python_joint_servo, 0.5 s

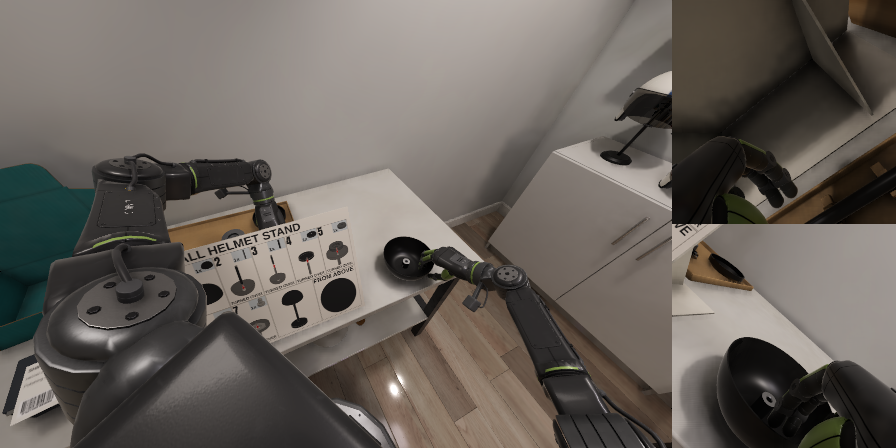R joints 47 4 -49 45 92 -48 -72, 571 69 49, 10 35 -93, 25 90 36, 18, tips 15 30 125, 24 63 125, 7 63 125, -10 41 62, -22 40 56. L joints 66 74 -92 70 117 -84 -132, 344 497 86, 5 9 -99, 51 85 10, 30, tips 15 -24 124, 24 -69 125, 6 -69 125, -10 -40 66, -21 -39 60. Torso joints 465. Base. Head 37 46. Camera 88 51 674, 55 41 -73, 60 -80 0
right.servo_j([0.824, 0.074, -0.848, 0.788, 1.599, -0.831, -1.261])
right.gripper.move(0.018)
right.move_thumb(0.015, 0.030, 0.125)
right.move_index(0.024, 0.063, 0.125)
right.move_middle(0.007, 0.063, 0.125)
right.move_ring(-0.010, 0.041, 0.062)
right.move_little(-0.022, 0.040, 0.056)
left.servo_j([1.159, 1.296, -1.614, 1.229, 2.049, -1.465, -2.310])
left.gripper.move(0.030)
left.move_thumb(0.015, -0.024, 0.124)
left.move_index(0.024, -0.069, 0.125)
left.move_middle(0.006, -0.069, 0.125)
left.move_ring(-0.010, -0.040, 0.066)
left.move_little(-0.021, -0.039, 0.060)
torso.move(0.465)
base.move(0.000, 0.000, 0.000)
head.move(0.644, 0.810)

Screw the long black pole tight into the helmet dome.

right.gripper.move(0.006)
right.move_thumb(0.015, 0.036, 0.125)
right.move_index(0.024, 0.058, 0.125)
right.move_middle(0.007, 0.057, 0.126)
right.move_ring(-0.010, 0.041, 0.065)
right.move_little(-0.021, 0.039, 0.059)
